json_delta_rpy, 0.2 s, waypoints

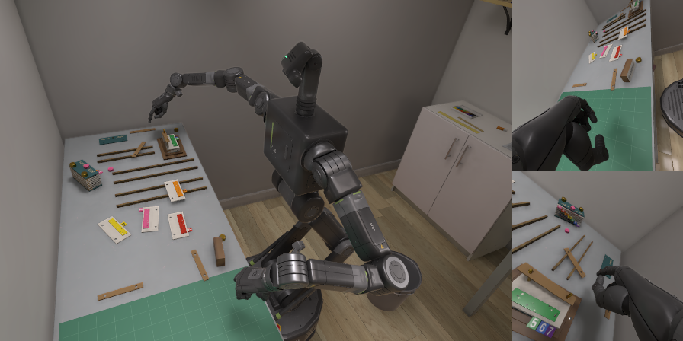R 370 -735 947, 1 1 -100, 100 -5 1, 0, tips 33 79 95, 29 110 121, 5 40 65, -10 37 59, -22 37 56. L 328 379 966, 0 0 -100, -64 77 1, 13, tips 17 -27 106, 17 -67 108, 6 -43 74, -10 -40 66, -21 -39 60. Base. Camera 576 853 1811, -35 -72 -61, -92 39 6

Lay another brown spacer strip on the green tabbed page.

{"right": {"position": {"x": -4.1, "y": 7.7, "z": -1.3}, "thumb": {"thumb_x": 0.1, "thumb_y": -0.6, "thumb_z": 0.2}, "index": {"index_x": 0.0, "index_y": -0.7, "index_z": -0.1}, "middle": {"middle_x": 0.0, "middle_y": -0.2, "middle_z": -0.4}, "ring": {"ring_x": 0.0, "ring_y": 0.9, "ring_z": -0.4}, "little": {"little_x": 1.1, "little_y": -0.1, "little_z": -1.1}}, "left": {"position": {"x": 0.0, "y": -0.1, "z": 0.0}, "rotation": {"roll": -0.1, "pitch": 0.0, "yaw": 0.0}, "grip": 0.14, "thumb": {"thumb_x": -0.4, "thumb_y": 0.7, "thumb_z": 0.6}, "index": {"index_x": -0.1, "index_y": 0.2, "index_z": -0.1}, "middle": {"middle_x": 0.0, "middle_y": -0.2, "middle_z": -0.3}, "ring": {"ring_x": 0.0, "ring_y": -0.4, "ring_z": -0.2}, "little": {"little_x": 0.0, "little_y": -0.3, "little_z": -0.5}}}
